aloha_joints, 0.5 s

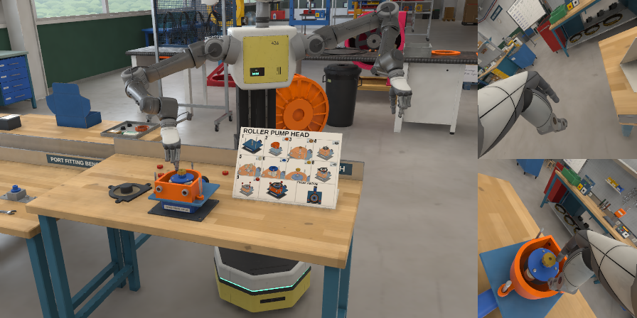R joints 5 73 -15 102 -122 49 -157, 532 -458 1027, 0 0 -100, 100 0 0, 24, tips 14 22 134, 16 78 135, 7 47 80, -11 44 71. L joints 4 112 -36 131 40 -29 73, 484 476 1161, 0 0 -100, -100 0 0, 24, tips 14 -23 134, 16 -79 135, 7 -47 80, -11 -44 72. Torso joints 917. Base. Camera 2111 -484 1638, -92 16 -35, 18 98 -2
[0.065, 1.950, -0.626, 2.290, 0.694, -0.498, 1.275, 0.23, 0.014, -0.023, 0.134, 0.016, -0.079, 0.135, 0.007, -0.047, 0.080, -0.011, -0.044, 0.072, 0.091, 1.282, -0.264, 1.779, -2.126, 0.858, -2.741, 0.23, 0.014, 0.022, 0.134, 0.016, 0.078, 0.135, 0.007, 0.047, 0.080, -0.011, 0.044, 0.071, 0.917, 0.000, 0.000, 0.000]

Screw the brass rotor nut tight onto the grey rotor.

[0.063, 1.952, -0.628, 2.291, 0.686, -0.495, 1.282, 0.23, 0.014, -0.023, 0.135, 0.017, -0.079, 0.135, 0.007, -0.047, 0.081, -0.011, -0.044, 0.072, 0.160, 1.212, -0.305, 1.750, -2.188, 0.897, -2.726, 0.29, 0.013, 0.018, 0.134, 0.017, 0.083, 0.135, 0.007, 0.047, 0.080, -0.011, 0.044, 0.070, 0.918, 0.000, 0.000, 0.000]
